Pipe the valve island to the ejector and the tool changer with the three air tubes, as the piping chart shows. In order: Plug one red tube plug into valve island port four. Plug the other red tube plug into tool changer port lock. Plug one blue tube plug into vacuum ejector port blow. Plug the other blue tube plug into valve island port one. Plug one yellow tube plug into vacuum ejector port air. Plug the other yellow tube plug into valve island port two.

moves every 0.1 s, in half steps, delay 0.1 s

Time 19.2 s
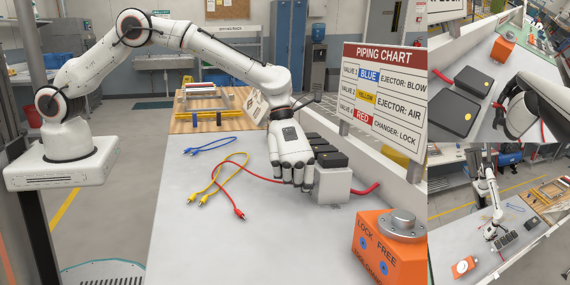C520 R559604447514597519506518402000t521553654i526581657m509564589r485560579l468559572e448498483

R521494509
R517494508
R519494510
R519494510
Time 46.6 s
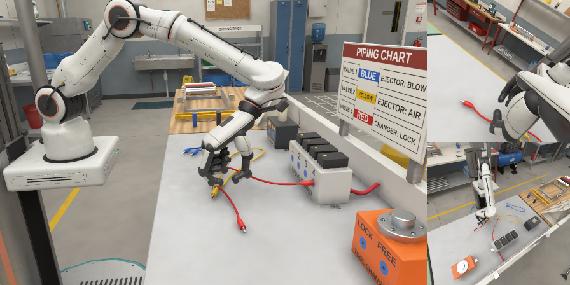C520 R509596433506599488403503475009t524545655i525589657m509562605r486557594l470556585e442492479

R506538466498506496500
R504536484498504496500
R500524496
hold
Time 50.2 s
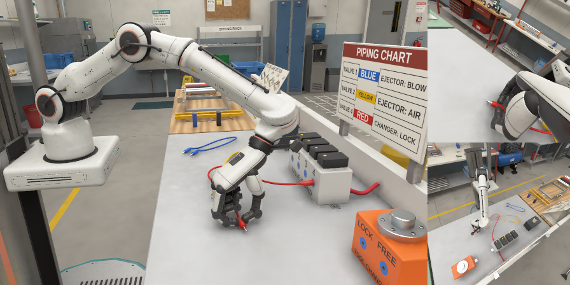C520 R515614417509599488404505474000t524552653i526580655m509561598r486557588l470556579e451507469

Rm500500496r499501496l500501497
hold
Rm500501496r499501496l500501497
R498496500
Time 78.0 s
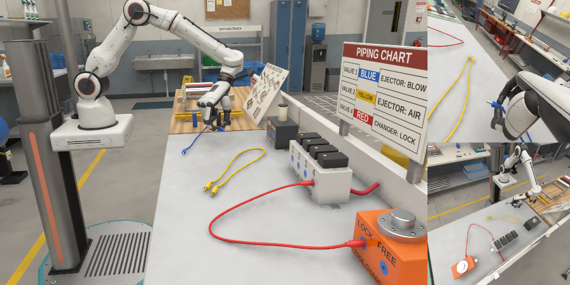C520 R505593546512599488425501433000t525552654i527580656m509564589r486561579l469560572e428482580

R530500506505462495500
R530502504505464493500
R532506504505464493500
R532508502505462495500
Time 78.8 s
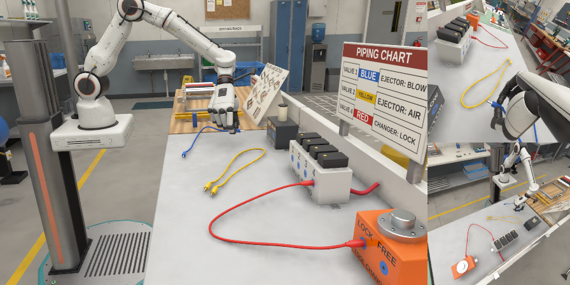C520 R521597548521598506473511404000t525552654i527580656m509564589r486561579l469560572e423478580

R530516500504468497500
R524516499504470497500
R522516499506474497500
R518516498504478497500
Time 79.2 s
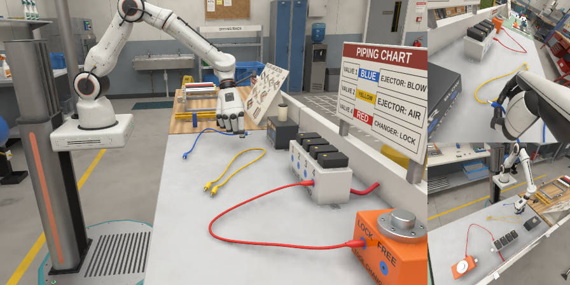C520 R527601549519597514497515401000t525552654i527580656m509564589r486561579l469560572e424479578

R512514497502484498500
R504510498502490498500
R500504498502494498500
hold
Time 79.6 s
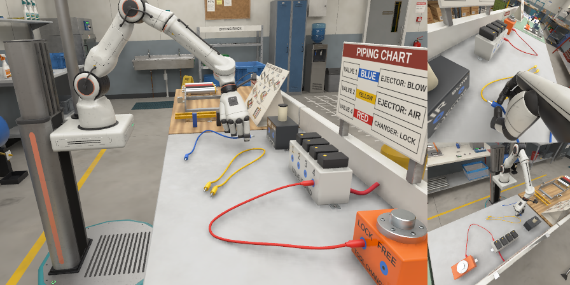C520 R530604549518597518508517402000t525552654i527580656m509564589r486561579l469560572e425480576

hold
R498498500
hold
hold
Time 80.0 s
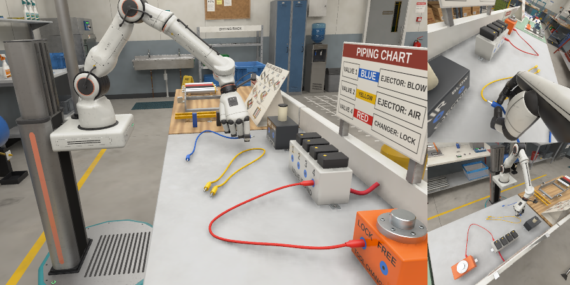C520 R530604549518596519509517402000t525552654i527580656m509564589r486561579l469560572e425479576

hold
hold
hold
hold
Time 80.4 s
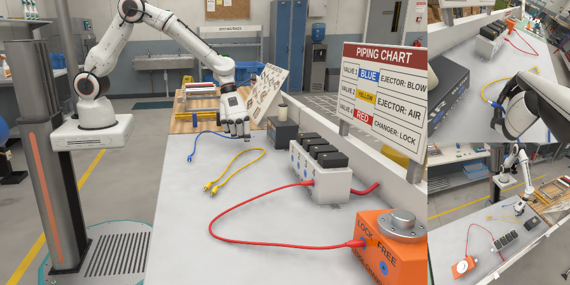C520 R530604549518596519509517402000t525552654i527580656m509564589r486561579l469560572e425479576

hold
hold
hold
hold
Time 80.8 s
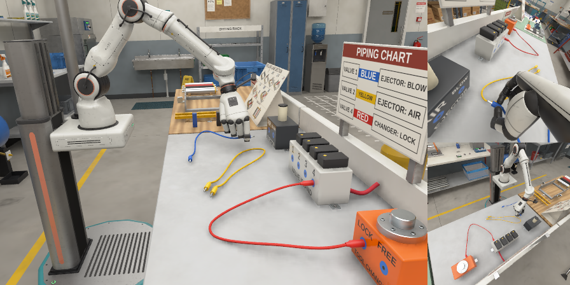C520 R530604549518596519509517402000t525552654i527580656m509564589r486561579l469560572e425479576

hold
hold
hold
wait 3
R516498504
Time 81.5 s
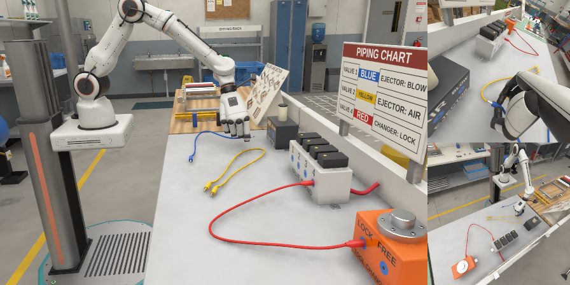C520 R530604549518596519509517402000t525552654i527580656m509564589r486561579l469560572e425479576

R531498508500502500500
R541500509
R543500509500502500500
R543498509
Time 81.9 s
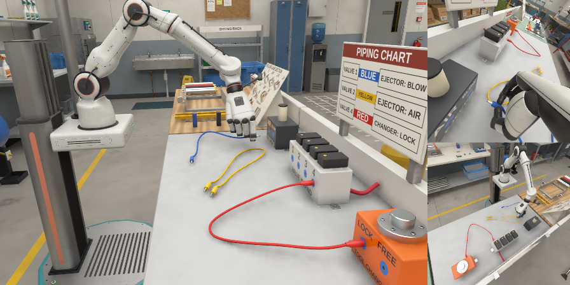C520 R537604551518597518507517402000t525552654i527580656m509564589r486561579l469560572e429483577

R543498507
R536498504
R528498501
R518498500
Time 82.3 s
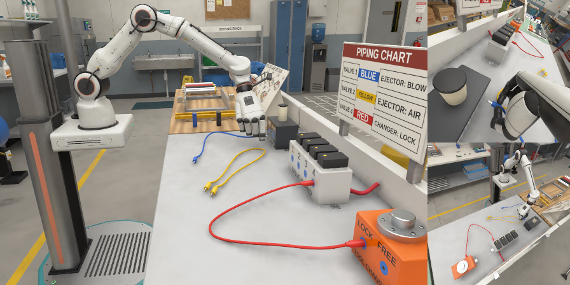C520 R546604552518597518507517402000t525552654i527580656m509564589r486561579l469560572e435488577

R512498499
R506498501
R506496501
R506498501
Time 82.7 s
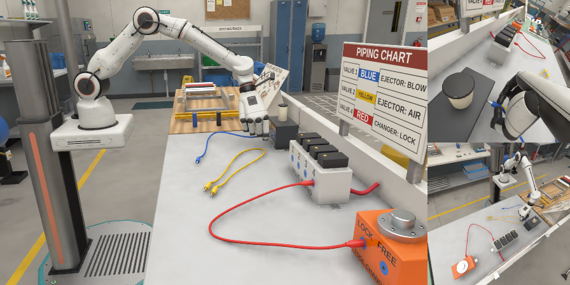C520 R549604552518597518507517402000t525552654i527580656m509564589r486561579l469560572e437491577

R504498500
R502498500
hold
hold
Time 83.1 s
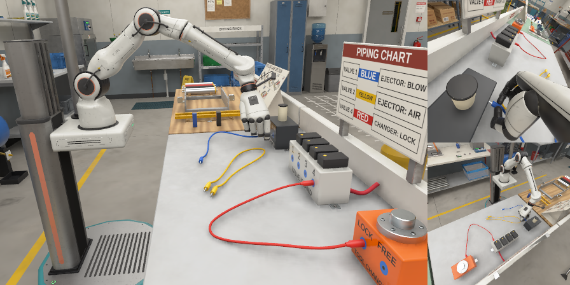C520 R550604552519597518507517402000t525552654i527580656m509564589r486561579l469560572e438491577

hold
hold
hold
hold
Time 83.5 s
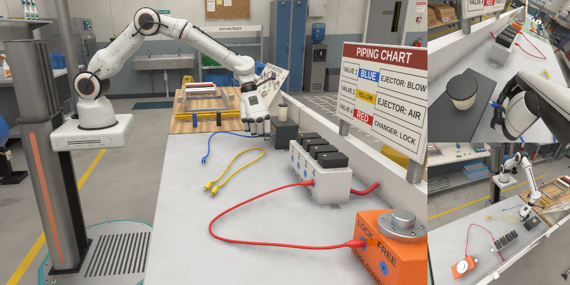C520 R550604552519596518507517402000t525552654i527580656m509564589r486561579l469560572e438491577

R504498500
R508496503
R511496505
R515496506500500500500
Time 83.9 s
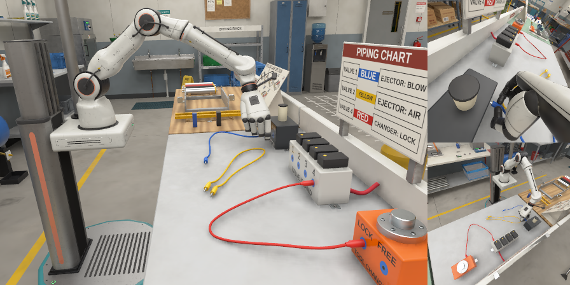C520 R550604553519597518507517402000t525552654i526580656m509564589r486561579l469560572e438492577

R517494506
R515496508
R517494508
R519494508t504524487i505476485
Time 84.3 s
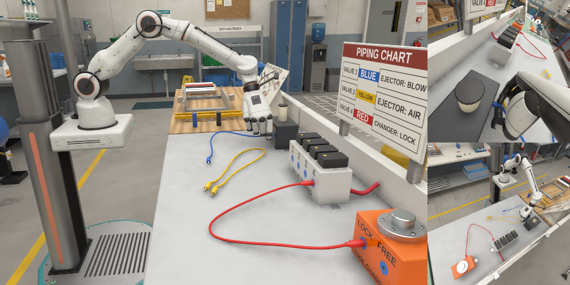C520 R552604553518597518506518402000t524553654i526580656m509564589r486561579l469560572e440494577

R521494511
R523494513
R523494513
R519492512
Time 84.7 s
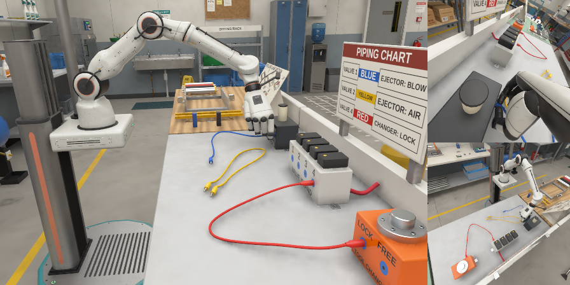C520 R554604553518597518505518402000t523553654i526581656m509564589r486561579l469560572e441495577

hold
R517494510
R509496505
R502498500
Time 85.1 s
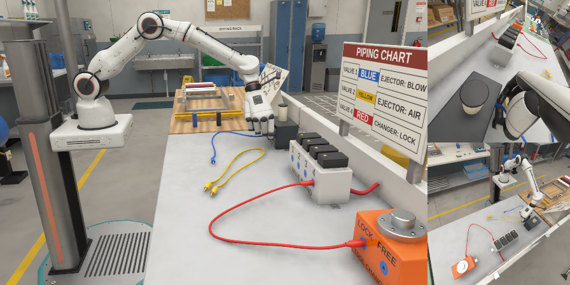C520 R554604553519596519505518402000t522554654i526581657m509564589r486561579l469560572e441495578

R502500500
hold
R504498502
hold
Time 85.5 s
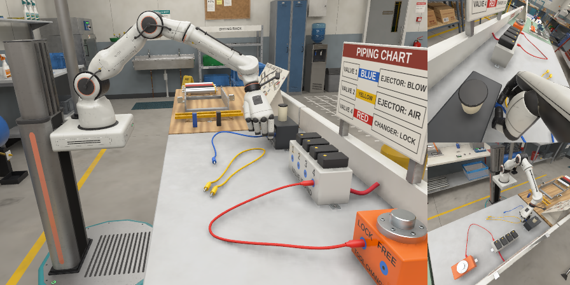C520 R554604553519596519506518402000t523553654i526580656m509564589r486561579l469560572e440494577

R502498502
R500498502
R496498502
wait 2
R496498502
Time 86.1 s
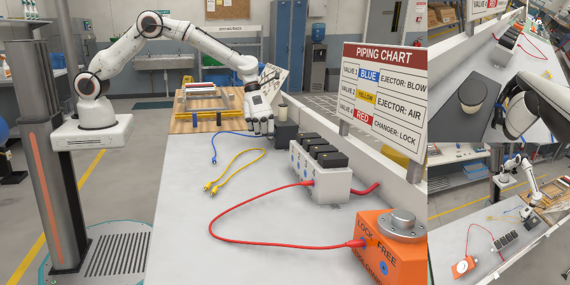C520 R554604553519596518507517402000t524553654i526580656m509564589r486561579l469560572e440494577

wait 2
Rt502513494i503487493
R498498500t499500500i500499500
Rt500499500i500501500
Rt500498500i499501500
Rt500498499i499502499
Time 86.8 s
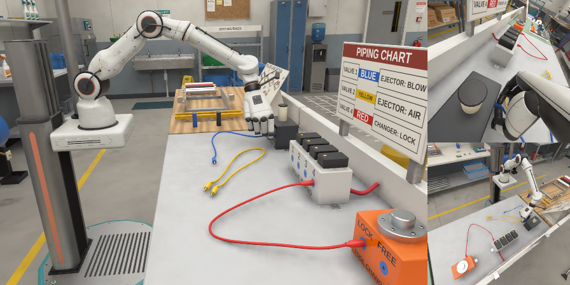C520 R553604553518597519507518402001t524551654i526582657m509564589r486561579l469560572e440494577

R498500502t500498500i499502500
Rt500493500i499507500m500498506r500498505l501498504
R498496500t501495501i499507500m500499508l500498504
R494478497500504500500i500504499m500500508r500497509l501497508
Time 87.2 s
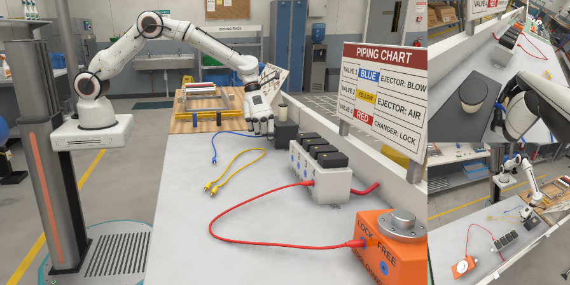C520 R553604553518597518507518402007t524546654i525587657m509563593r486560582l469558574e440494577

R486460496498510500500m499500509r500499506l500499505
R475456491498520500500i500499500m499499507r500500505l500500504
R465464486498528502500m500500503r500500503l501500502
R458474479498534504500m500500503r500500503l501500502
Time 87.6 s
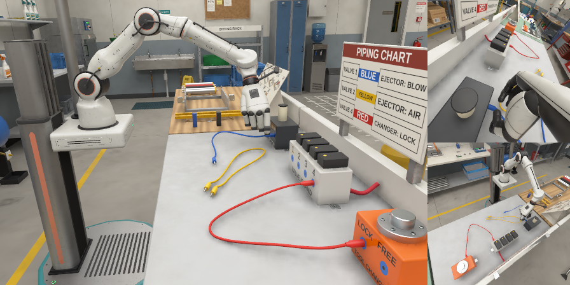C520 R550597552521597516496517401010t524545655i525590656m509562603r486558590l469557581e438491578

R452484476498538504500r500500503l501500502
R447492474498538504500i500499500r500499502l500500502
R445496473498538504500r500499502
R445498471498540504500l500499501
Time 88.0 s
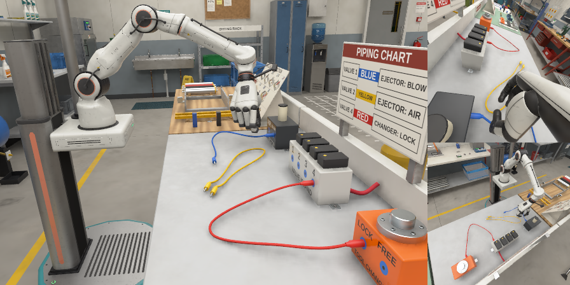C520 R540594546522597508469515406010t524545655i525589657m509562605r486558593l469556583e435489578

R449500472498538504500l501499501
R447502470497538506500
R445502469497540506500
R447504472497540506500
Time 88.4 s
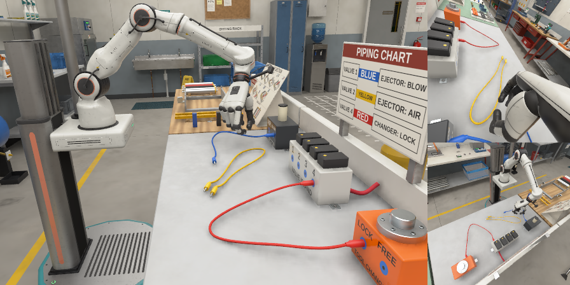C520 R529594539521598500444513418010t524545655i525589657m509562605r486557594l470555585e434488576

R447504472497538506500
R447506472500538504500
R447506472500540504500
R449506472499540506500
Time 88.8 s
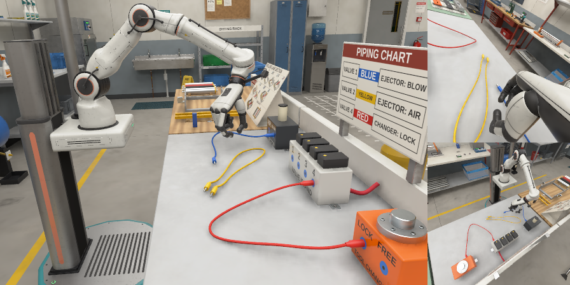C520 R518595533519598494422511438010t524545655i525589657m509562605r486557594l470555585e434488573

R449508470499538506500
R449510470500538504500
R449512472500538504500
R455514474502536504500
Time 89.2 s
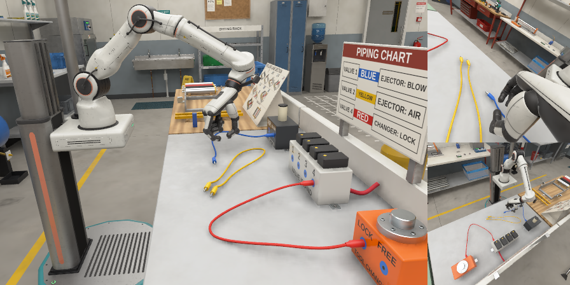C520 R507597527513598489408508463010t524545655i525589657m509562605r486557594l470555585e435489569

R460516479502532504500
R468516482502528504500
R475518487500522504500
R485520492500516502500
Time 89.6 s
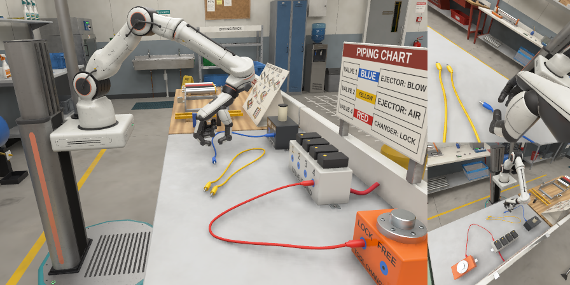C520 R499601522508599487401506485010t524545655i525589657m509562605r486557594l470555585e436491564

R492520497500510500500
R496512500500506500500
hold
hold
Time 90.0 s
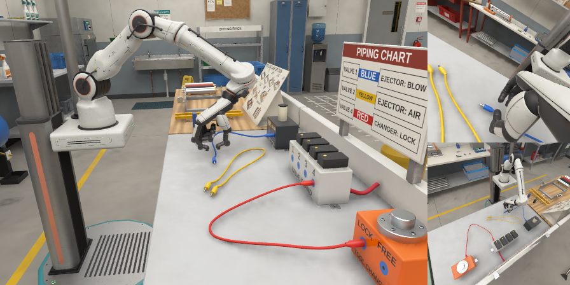C520 R498605521506599486400505492010t524545655i525589657m509562605r486557594l470555585e437494562

hold
R501508494
R502516486500498500500
R502522484
R501522488
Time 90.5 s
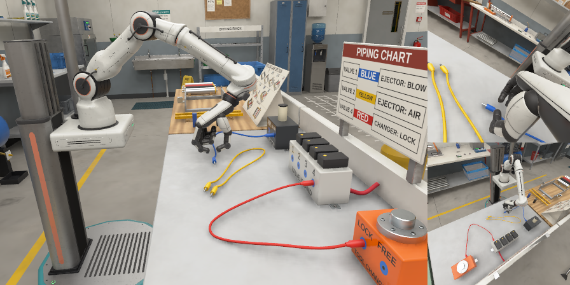C520 R498607519506599487401505491010t524545655i525589657m509562605r486557594l470555585e438495561

R501526494
R500524498
R498520500
R498516500
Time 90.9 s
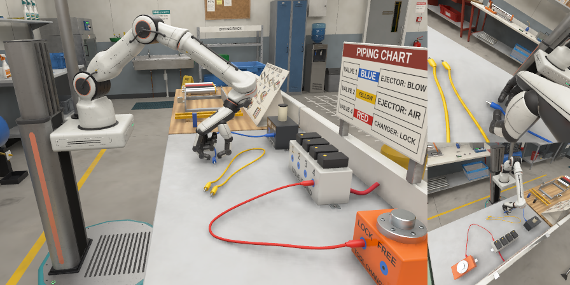C520 R499613518506599487401505491010t524545655i525589657m509562605r486557594l470555585e440498560

hold
hold
R498498502
hold
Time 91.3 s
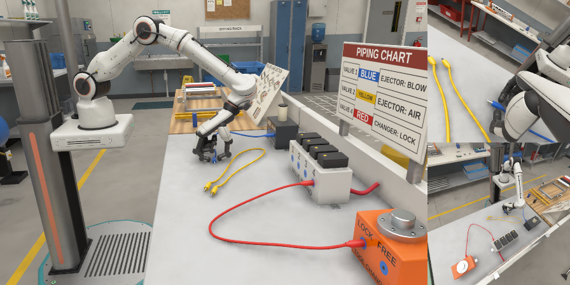C520 R499615518506599487401505491010t524545655i525589657m509562605r486557594l470555585e441499560

Rt500503500i500497500
Rt500505500i501495500
Ri501495500
Rt500503500i501495500
R498498500t500503500i500495500
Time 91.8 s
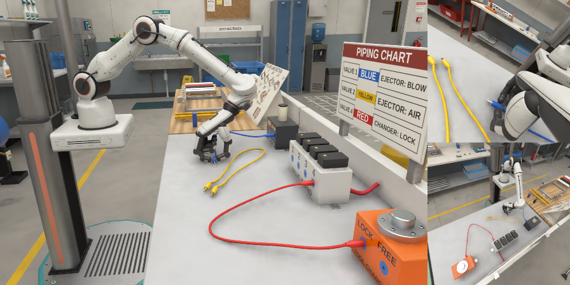C520 R499615518506599487401505491003t525549655i526585657m509562605r486557594l470555585e441499560

Ri500495500
Rt500503498i500495498r500500499
Rt502513493i503487492m500500496r500500496l500501497
Rt503522487i505478485l501500496
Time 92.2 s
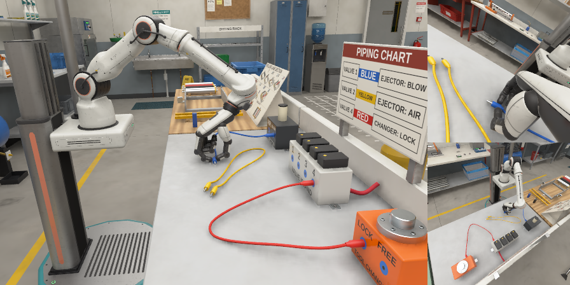C520 R499615518506599487401505491000t524550655i526582658m509562605r486557594l470555585e441499560

R498496500t504524486i505477485m500500495r500500496l501501496
R498490500t504525487i505476486m500500495r500500496l501501496
R498484500r500500496
R498478502m500500496r500501496l500501497
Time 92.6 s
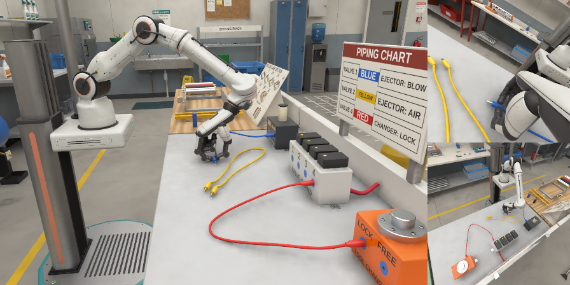C520 R499614518506599487401505491000t525552653i526580656m509562599r486557589l470557580e441499560

R498472502i505477485m500500496r500501496l500501497
R498470502
R500474500m500500496r499501496l500501497
R500480500
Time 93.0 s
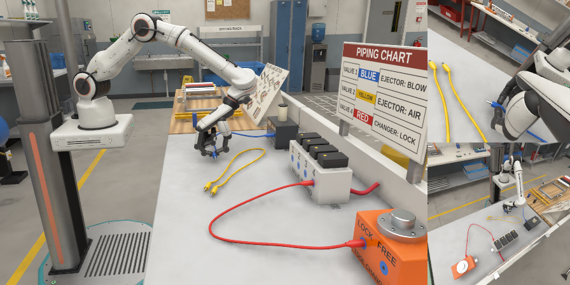C520 R498609518506599487401505491000t525552654i526580656m509562594r486558584l470558576e439496560

R498488500m500501497r499501497l500501497
hold
Rm500502498r500502498
hold
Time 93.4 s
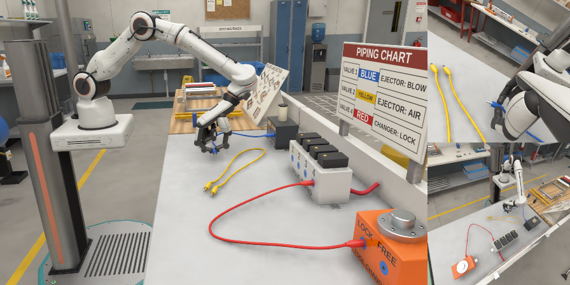C520 R499606518506599487401505491000t525552654i526580656m509563590r486559580l469559572e438496560

R498498500500498500500
R500490500500492500500
R504480497500486500500
R509470491500478498500
R516468486498472498500
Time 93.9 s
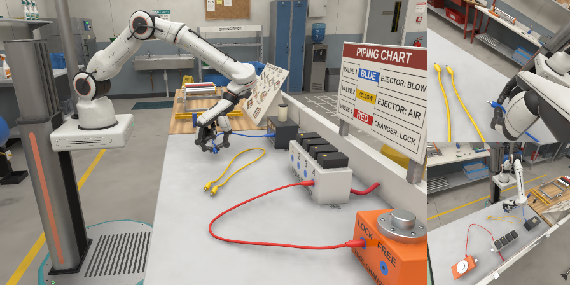C520 R499604518507599487401505485000t525552654i526580656m509564589r486560579l469559572e438495561

R520468482498468500500
R525468477498464500500
R527470473500464500500
R530474471500464498500
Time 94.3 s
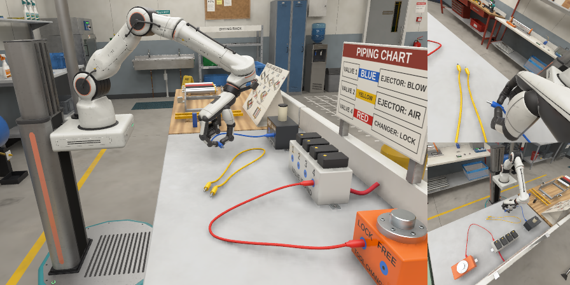C520 R504598514510599489408505462000t525552654i526580656m509564589r486560579l469559572e435491563

R532480470498464498500
R532484470498464498500
R532488468498464498500
R533490464498464498500
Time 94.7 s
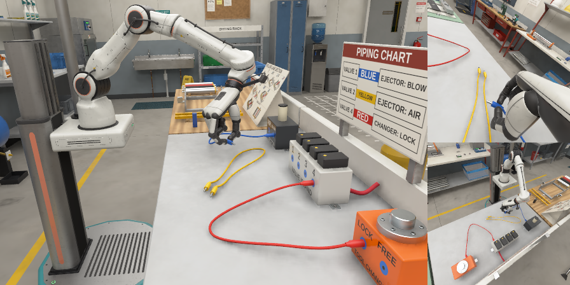C520 R511593507513599492421506439000t525552654i526580656m509564589r486560579l469559572e434490563

R533494464498464496500
R534496466498464496500
R534500468500464498500
R534504466500464498500
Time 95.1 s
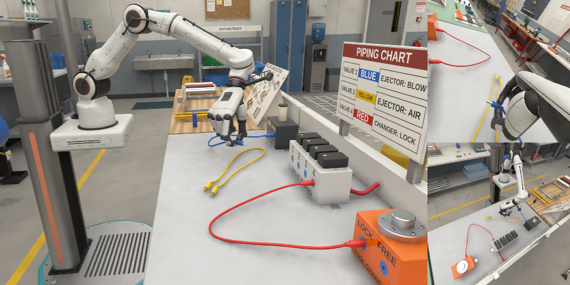C520 R519592500516599496441506420000t525552654i526580656m509564589r486560579l469559572e433489561

R534508468498464496500
R534512470498464496500
R533518474500464496500
R533522480500466496500
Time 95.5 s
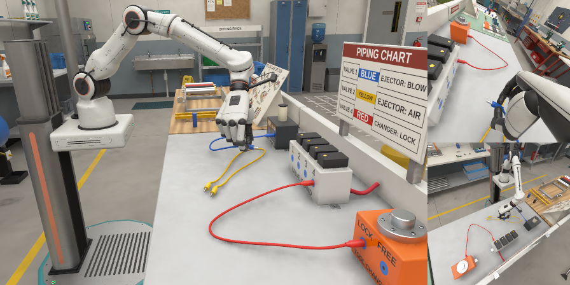C520 R527594493517599501465507407000t525552654i526580656m509564589r486560579l469559572e433491558

R528524485500468496500
R523526491500472496500
R519524496500476496500
R512522499500480496500
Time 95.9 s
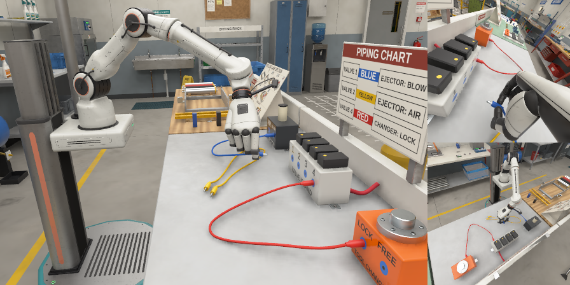C520 R534600489517598506488508401000t525552654i526580656m509564589r486560579l469559572e434493555

R506518499500484496500
R502514500500488498500
hold
hold
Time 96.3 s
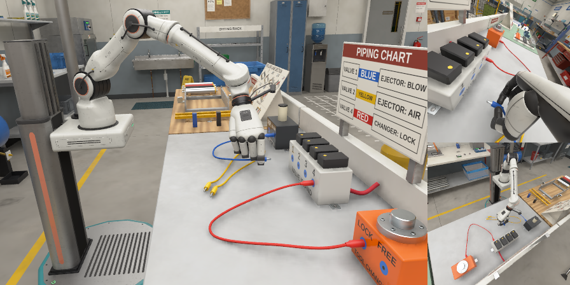C520 R536604489517598508501508400000t525552654i526580656m509564589r486560579l469559572e434494553

hold
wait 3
R500498502
hold
hold
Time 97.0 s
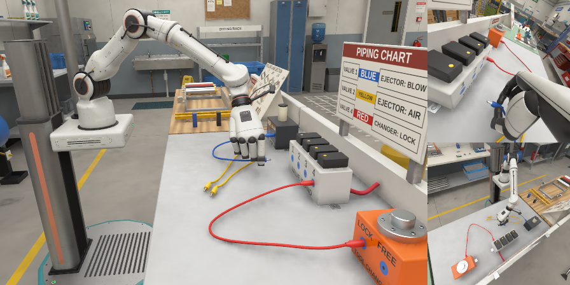C520 R536604489517598508502508400000t525552654i526580656m509564589r486560579l469559572e434494553

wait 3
R512498501500498498500
R528498503
R540498505498496500500
R544498505498496500500
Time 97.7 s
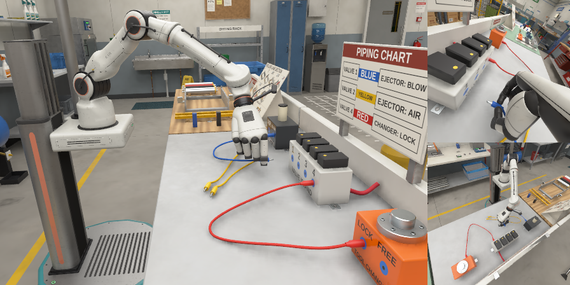C520 R539604490518598508502508400000t525552654i526580656m509564589r486560579l469559572e436495553

R542498505
R538498504
R532496504500498498500
R526496503
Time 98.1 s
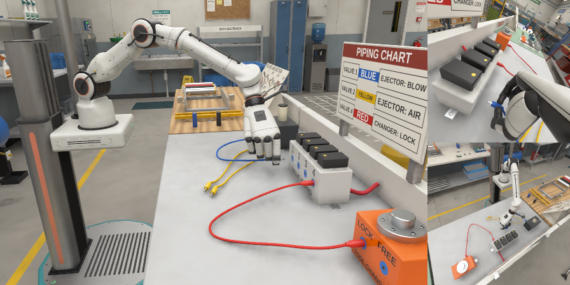C520 R549604491517598508504508400000t525552654i526580656m509564589r486560579l469559572e441503553

R516496502
R510498501
R508498501
R506498501
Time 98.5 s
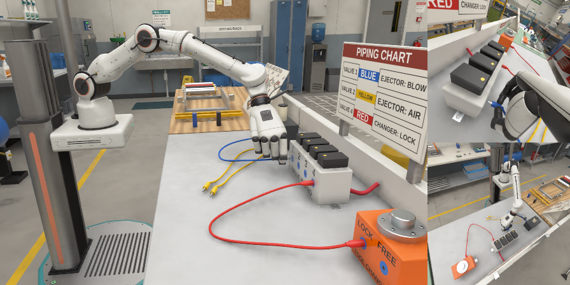C520 R553604491518598508505508400000t525552654i526580656m509564589r486560579l469559572e443506553

R506496503
R504498502
hold
hold
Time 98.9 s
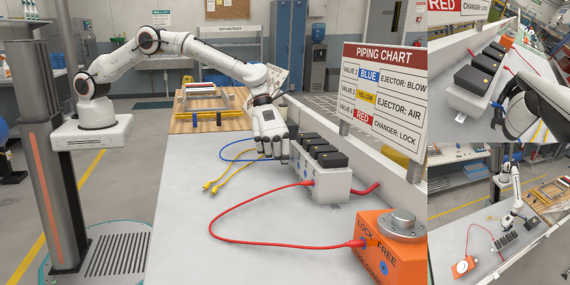C520 R555604491518598508505508400000t525552654i526580656m509564589r486560579l469559572e444508553

hold
hold
hold
R504498502
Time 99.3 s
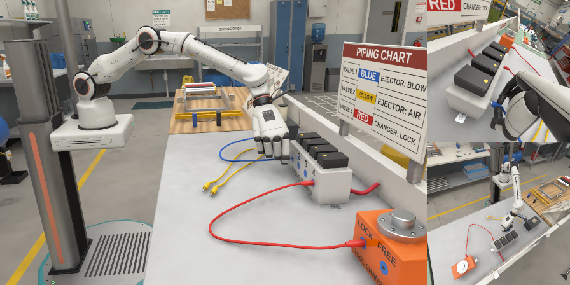C520 R555604491518598508505508400000t525552654i526580656m509564589r486560579l469559572e444508553

R509496505
R511496507
R515496508
R517496510
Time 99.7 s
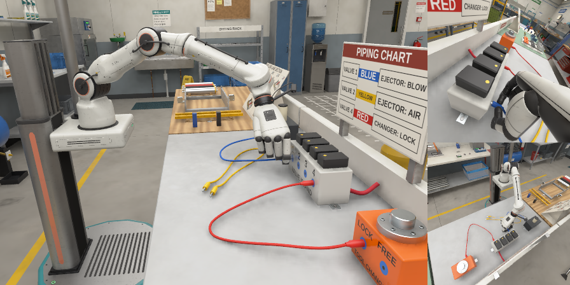C520 R556604491518598509504508400000t524552654i526580656m509564589r486560579l469559572e445509553

R515496510
R517494510
R519494512
R521494513
